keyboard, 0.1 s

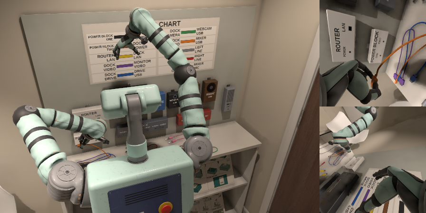R -146 316 1065, 13 85 51, -98 18 -6, 81, tips 13 -10 103, 18 89 104, 3 90 105. L -397 744 940, -56 81 -19, 34 2 -94, 5, tips 14 -27 91, 15 -51 91, 6 -38 52. Base. Camera 921, 0 48 88, 100 -1 0

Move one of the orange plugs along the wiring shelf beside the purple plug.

L> a8 f16 s7 i1 x5 thumb 0 3 2 index -1 -2 2
